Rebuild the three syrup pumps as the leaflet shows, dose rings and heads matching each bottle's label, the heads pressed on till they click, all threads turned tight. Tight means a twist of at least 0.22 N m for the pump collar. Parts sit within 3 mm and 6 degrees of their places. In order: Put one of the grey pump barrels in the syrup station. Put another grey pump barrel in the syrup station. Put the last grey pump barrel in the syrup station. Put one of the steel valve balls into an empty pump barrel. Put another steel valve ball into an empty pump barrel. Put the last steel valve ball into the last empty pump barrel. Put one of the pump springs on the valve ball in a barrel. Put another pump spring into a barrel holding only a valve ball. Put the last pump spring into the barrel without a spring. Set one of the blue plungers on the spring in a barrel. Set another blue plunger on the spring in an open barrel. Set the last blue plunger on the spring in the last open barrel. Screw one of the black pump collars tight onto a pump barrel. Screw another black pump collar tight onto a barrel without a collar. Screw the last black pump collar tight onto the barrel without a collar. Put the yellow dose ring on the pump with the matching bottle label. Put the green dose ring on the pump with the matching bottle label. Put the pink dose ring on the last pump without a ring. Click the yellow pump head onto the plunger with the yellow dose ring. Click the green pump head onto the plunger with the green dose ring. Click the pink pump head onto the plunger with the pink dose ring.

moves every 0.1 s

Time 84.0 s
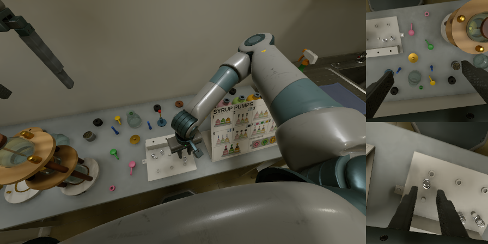C556 R503657306500600500407501463036e563562356 L412559311500600500403500475128e351507254 E485555

hold
R501502499
hold
hold
hold
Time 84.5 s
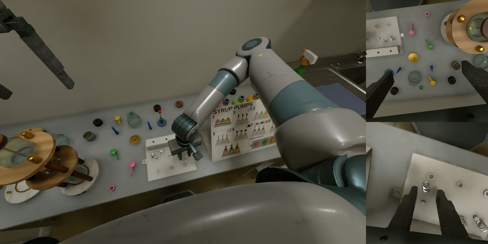C556 R503661305501600500407501463036e563564356 L412560311500600500403500475128e351508254 E485555

hold
hold
R502500500
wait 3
R502509499
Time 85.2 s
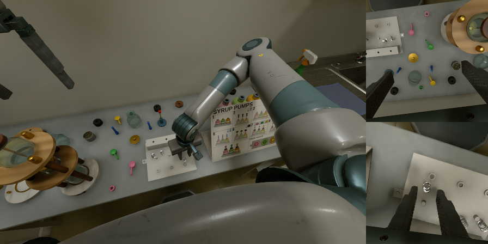C556 R503661305501600500407501463036e563564356 L412560311500600500403500475128e351508254 E485555

R502518499
R502523499
R502521500
R502518499
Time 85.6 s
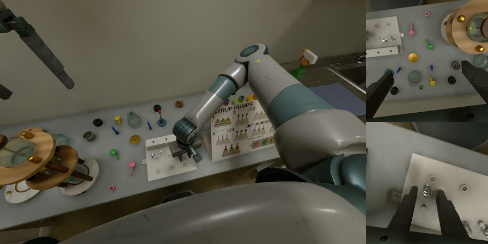C556 R503667305501600500407501463036e563569356 L412560311500600500403500475128e351508254 E485555

R501514500500500501500
hold
hold
hold
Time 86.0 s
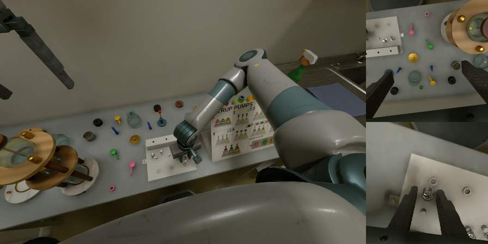C556 R503671305500600500407500464036e564572355 L412560311500600500403500475128e351508254 E485555

R501500499
R501500499500500500477
hold
hold
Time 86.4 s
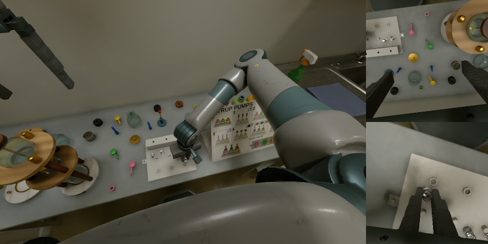C556 R503671305500600500407500464017e564573355 L412560311500600500403500475128e351508254 E485555

hold
hold
R501499499500500500495
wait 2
R501484500
R501467501e502473504
R502449505500501500500e506455505
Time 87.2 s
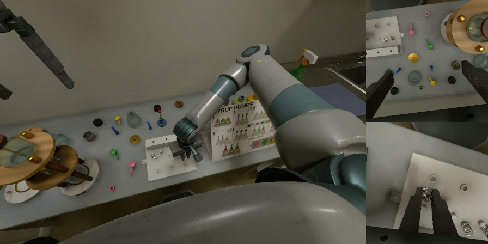C556 R503665306500600500407500464017e565569356 L412559311500600500403500475128e351508254 E485555

R505440510500502500500e512444503
R508437520500502500500
R511440530500502500500
R515448541500502500500
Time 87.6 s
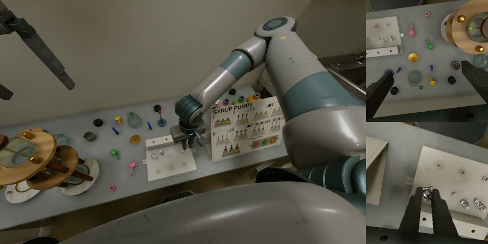C555 R506645314500600500406500466017e572550356 L412560311500600500403500475128e351508255 E485555

R518456550500502500500
R522464556500502500500
R525470558500502500500
R530475558500502500500
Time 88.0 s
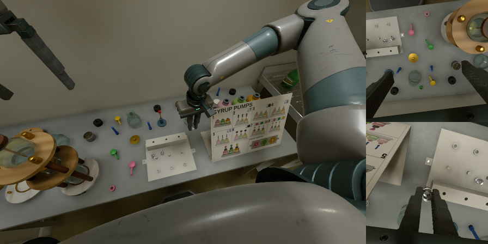C556 R513633332500600499405499468017e590538351 L412560311500600500403500475128e351508254 E485555

R536479555501502499500e549487479
R544483552501502499500e548492477
R550487548501502499500e550496475
R556491543501503500500e549502473
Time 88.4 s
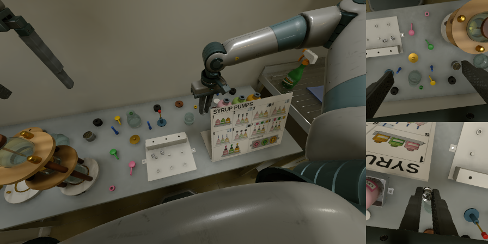C556 R528626350500600500405500470017e607534342 L412559311500600500403500475128e351508254 E485555

R559495538
R562497535501502500500
R563498533500502499500
R563498532500502499500e536508472
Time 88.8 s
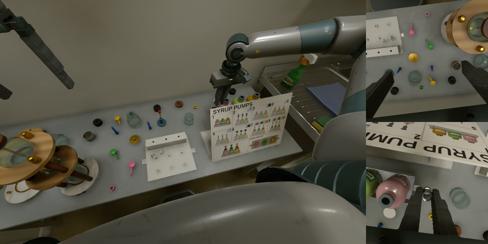C556 R549626362499600500404499473017e624537332 L412559311500600500403500475128e351508254 E485555

R563498532500502499500e532507473
R562498532501502499500e528507475
R562498532501502499500e525509477
R563498532501503499500e520506480
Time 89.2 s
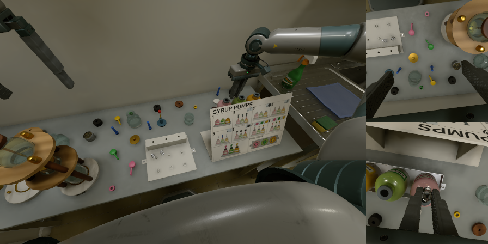C556 R570625374499600500403499475017e634540322 L412559311500600500403500475128e351508254 E485555

R563498532
R563498532501502499500
R562498532501502499500
R562499532500502499500
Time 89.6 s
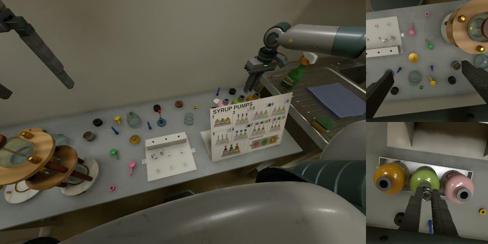C556 R592625385500600500403499477017e640543316 L412559311500600500403500475128e350508254 E485555

R561501531500502499500e501502499
R555506529501502499500
R547510524501502499500
R531516516
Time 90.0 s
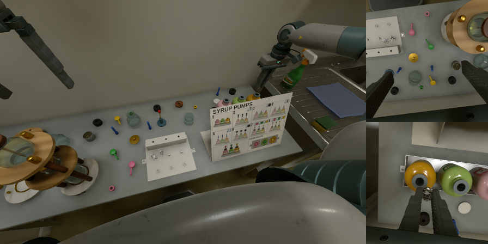C556 R610628394499600499402499480017e640544316 L412559311500600500403500475128e350508254 E485555

R517519508
R506515503
hold
hold
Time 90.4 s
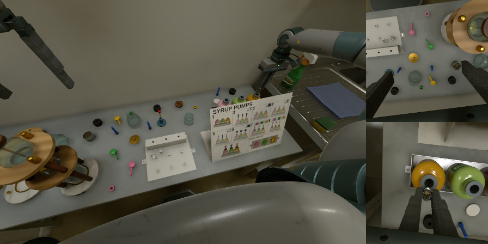C556 R613633396500600500402500480017e640546317 L412559311500600500403500475128e350508254 E485555

hold
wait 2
R498499498
R497498498
hold
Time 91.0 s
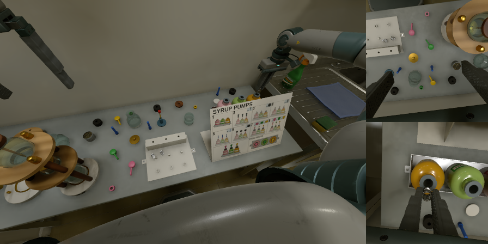C556 R613633396500600500402500480017e640546317 L412559311500600500403500475128e350508254 E485555

hold
hold
R500502494
R501506490
R502509489
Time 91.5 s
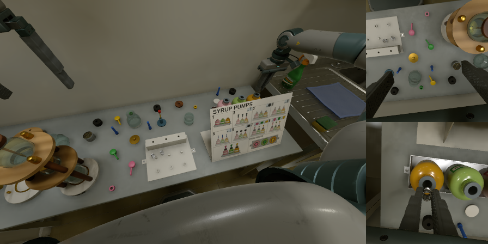C556 R613633394500600500402500480017e641546316 L412559311500600500403500475128e351508254 E485555

R501510492
R500509496
R500507498
R500504499
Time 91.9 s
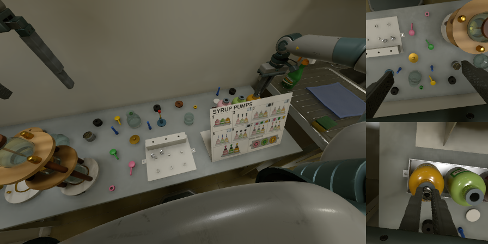C556 R613637393500600500402500480017e641548315 L412559311500600500403500475128e350508254 E485555

hold
hold
hold
R499501499
R499504499
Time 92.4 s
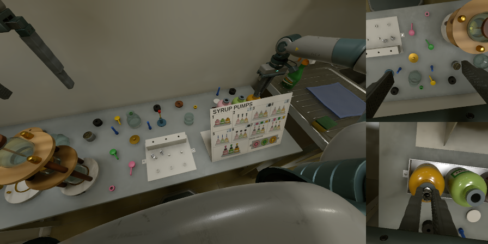C556 R613638393500600500402500480017e641548315 L412559311500600500403500475128e350508254 E485555

R499504499
R499503499
hold
hold
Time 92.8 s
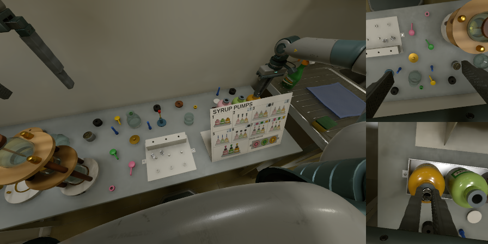C556 R613639393500600500402500480017e641548316 L412559311500600500403500475128e350508254 E485555

hold
R500499499500500500511
hold
hold
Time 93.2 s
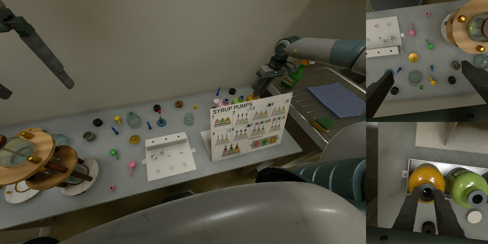C556 R613640393500600500402500480028e641549316 L412559311500600500403500475128e350508254 E485555

hold
R498496498
R491486495500501500500
R481476492
R464476487501503500500e498488501
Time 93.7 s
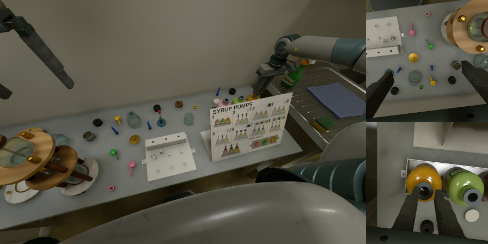C556 R611636392500600500402500481028e641548315 L412559311500600500403500475128e350508254 E485555

R450482481500503500500
R440491478500504500500
R437496477500504500500
R436499477500504500500
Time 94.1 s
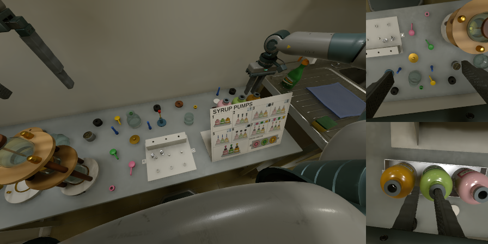C555 R595632387500600500401501484028e639544318 L412559311500600500403500475128e350508255 E485555

R437500476499504501500e480492521
R436501476499503501500
R437500476500503501500
R437500476500504501500
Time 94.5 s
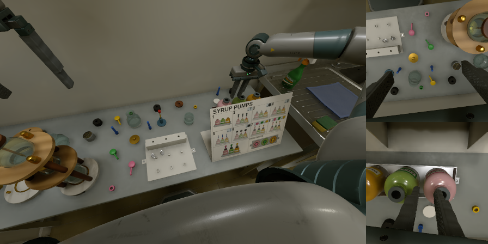C556 R571632379501600500401501489028e632542325 L412559311500600500403500475128e351507254 E485555

R437500477500504501500
R437501477500504500500e464495530
R436501477500504500500e459492531
R436501476500504501500e457493530
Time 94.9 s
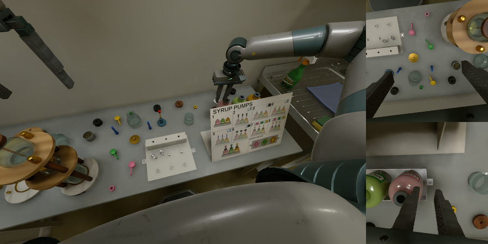C556 R549633371501600501400501494028e621540334 L412559311500600500403500475128e351508254 E485555

R437501476499504501500e455496529
R437501476499503501500e452496528
R438501476500503501500
R437501476500504500500
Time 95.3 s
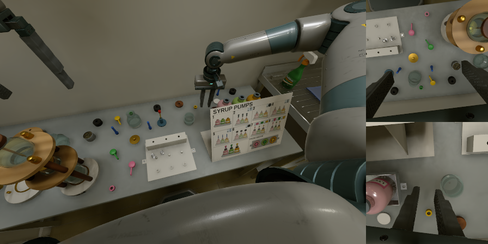C556 R530634365500600500400500498028e605538344 L412559311500600500403500475128e351508254 E485555

R438501475500504500500
R439503472500504501500
R442507468500503501500e443503518
R445510464500503501500e443503515
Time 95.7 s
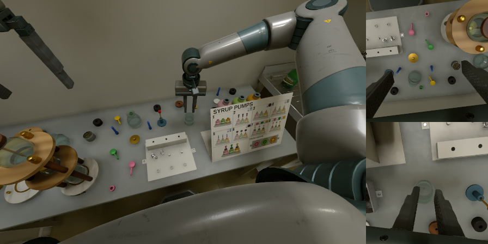C556 R507635355501600500400501503028e586538351 L412559311500600500403500475128e351507254 E485555

R449512460500504501500
R454515455500504501500
R458518452500504501500
R463520449500504501500
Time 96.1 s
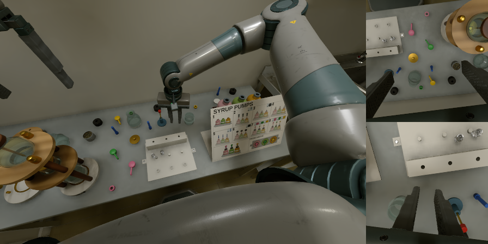C556 R490640341500600500400500507028e567541356 L412559311500600500403500475128e351507254 E485555

R466522447500504500500
R469524447500503500500
R470526448500503501500e446523498
R474527455499503501500e455525497
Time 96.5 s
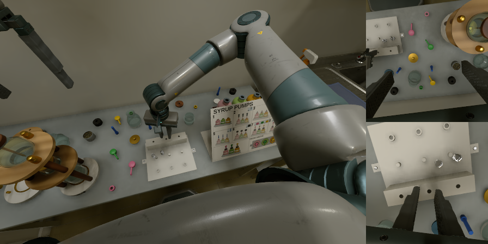C556 R478648324501600501401501512028e549548356 L412559311500600500403500475128e351507254 E485555

R480528463499503501500
R488527476
R495525487
R499517495
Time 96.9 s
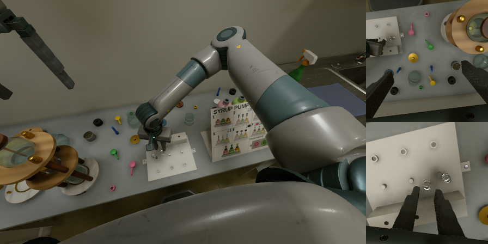C556 R473658314500600500401500514028e539557355 L413560311500600500403500475128e351508255 E485555

hold
hold
hold
hold
hold
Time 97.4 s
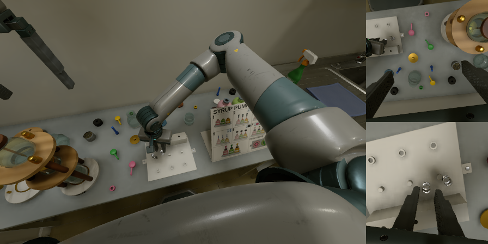C556 R473661314500600500401500514028e538559355 L413560311500600500403500475128e351508255 E485555

hold
R503499500
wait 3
R501500500
hold
hold
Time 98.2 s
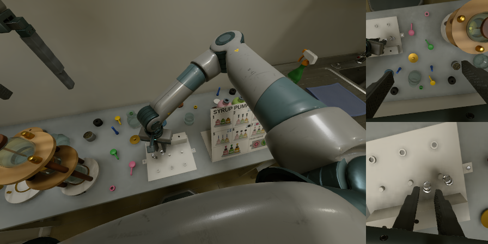C556 R473661314500600500401500514028e539559355 L413560311500600500403500475128e351508255 E485555

R501509499
R501518499
R501523499
R501522500
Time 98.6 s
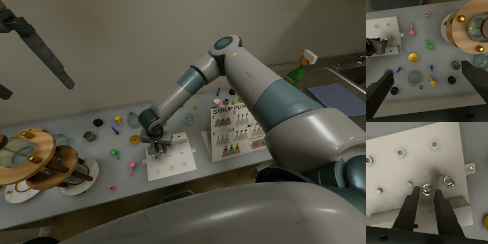C556 R473665314500600500401500514028e538563355 L412560311500600500403500475128e351508255 E485555

R502518500
R502514499
R501508499
hold
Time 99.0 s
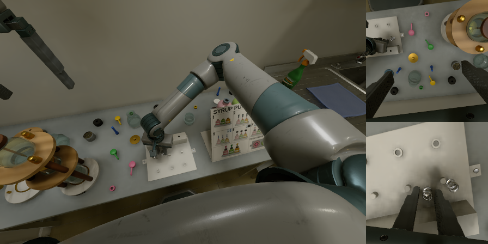C556 R473671314500600500401500514028e538567354 L413560311500600500403500475128e351508254 E485555

hold
hold
R501499499500501500484
hold
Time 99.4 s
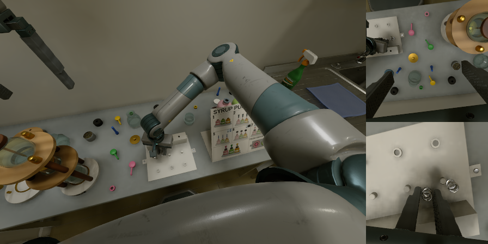C556 R473671314500600500401500515018e538567354 L413560311500600500403500475128e351508254 E485555

hold
hold
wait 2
R503485500
R505469502e505475503
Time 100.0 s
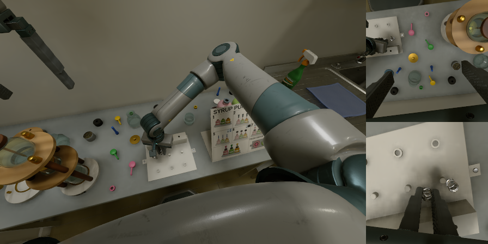C556 R473669314500600500401500515018e538567354 L413560311500600500403500475128e351508254 E485555

R514455509e518461506
R525449515
R537452522
R545457528
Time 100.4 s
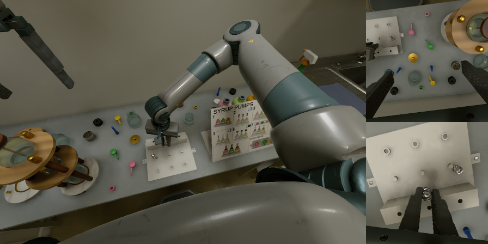C556 R482652320500600500401500515018e548552357 L413559311500600500403500475128e352507255 E485555

R551464531
R553468533e566470495
R553470534
R553471534
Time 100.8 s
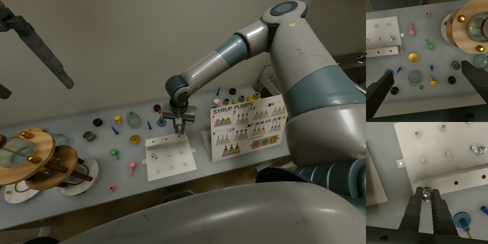C556 R499641331499600500401500515018e571542355 L412559311500600500403500475128e351507254 E485555

R553471534
R554472534e565482480
R554473534e562483477
R555475534e560485474
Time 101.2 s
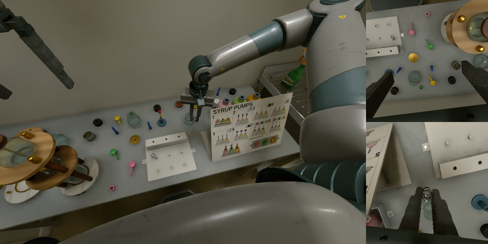C556 R517632343499600499401499515018e594535348 L412559311500600500403500475128e351508254 E485555

R555477535
R556480536
R556484536
R557488537
